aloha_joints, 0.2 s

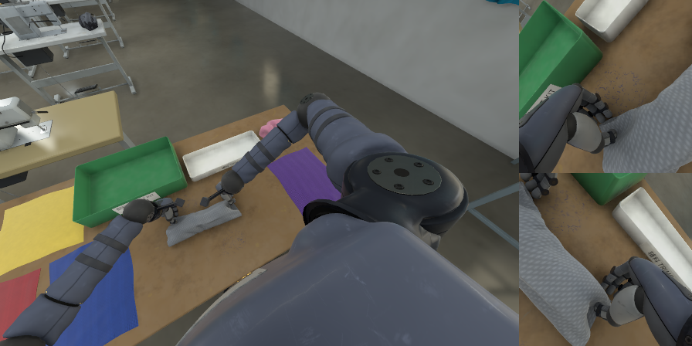R joints 70 39 -117 109 31 -59 96, 430 -146 24, -23 0 -97, 97 0 -23, 21, tips 15 29 124, 21 65 125, 4 66 125, -12 63 122, -27 65 109. L joints 44 26 -73 88 34 -64 40, 510 62 20, -21 9 -97, -90 37 23, 19, tips 15 -30 124, 21 -64 125, 4 -63 125, -13 -64 121, -28 -66 110. Torso joints 799. Base. Head -40 56. Camera 105 -46 699, 43 -36 -83, -64 -77 0
[0.766, 0.445, -1.269, 1.528, 0.595, -1.122, 0.702, 0.20, 0.015, -0.030, 0.124, 0.021, -0.064, 0.125, 0.004, -0.063, 0.125, -0.013, -0.064, 0.121, -0.028, -0.066, 0.110, 1.228, 0.684, -2.043, 1.901, 0.544, -1.038, 1.680, 0.22, 0.015, 0.029, 0.124, 0.021, 0.065, 0.125, 0.004, 0.066, 0.125, -0.012, 0.063, 0.122, -0.027, 0.065, 0.109, 0.799, 0.000, 0.000, 0.000, -0.695, 0.976]

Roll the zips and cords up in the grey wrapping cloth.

[0.762, 0.451, -1.268, 1.538, 0.592, -1.125, 0.705, 0.14, 0.015, -0.033, 0.124, 0.021, -0.060, 0.125, 0.004, -0.059, 0.125, -0.013, -0.059, 0.121, -0.028, -0.060, 0.110, 1.225, 0.688, -2.043, 1.909, 0.538, -1.043, 1.683, 0.16, 0.015, 0.033, 0.123, 0.021, 0.062, 0.125, 0.004, 0.062, 0.125, -0.012, 0.059, 0.122, -0.027, 0.062, 0.109, 0.799, 0.000, 0.000, 0.000, -0.695, 0.976]
